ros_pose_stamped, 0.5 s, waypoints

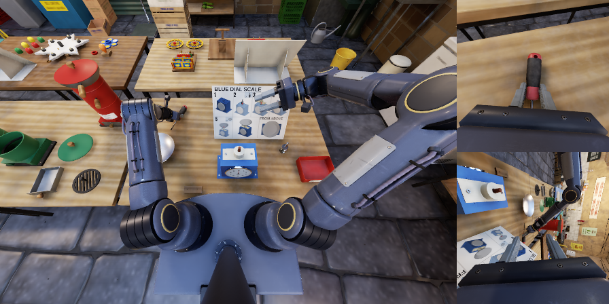R 479 -123 356, 1 89 -45, -2 45 89, 54. L 723 321 18, 60 -24 -77, -36 -93 0, 28. Base. Head 0 62. Camera 38 0 788, 47 0 -88, 0 -100 0
right_pose: {position: {x: 0.4794, y: -0.1235, z: 0.3559}, orientation: {x: -0.005, y: 0.852, z: 0.524, w: 0.010}}
right_gripper: {position: 0.0541}
left_pose: {position: {x: 0.7228, y: 0.3206, z: 0.0185}, orientation: {x: 0.924, y: -0.172, z: 0.336, w: 0.065}}
left_gripper: {position: 0.0276}
base: {forward: 0.0000, left: 0.0000, turn_left: 0.000}
head: {pan: 0.000, tilt: 1.080}

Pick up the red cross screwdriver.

right_pose: {position: {x: 0.4795, y: -0.1234, z: 0.3558}, orientation: {x: -0.005, y: 0.852, z: 0.524, w: 0.010}}
left_pose: {position: {x: 0.7229, y: 0.3205, z: 0.0377}, orientation: {x: 0.924, y: -0.173, z: 0.336, w: 0.065}}
left_gripper: {position: 0.0003}
base: {forward: 0.0001, left: 0.0001, turn_left: 0.000}
head: {pan: 0.001, tilt: 1.078}
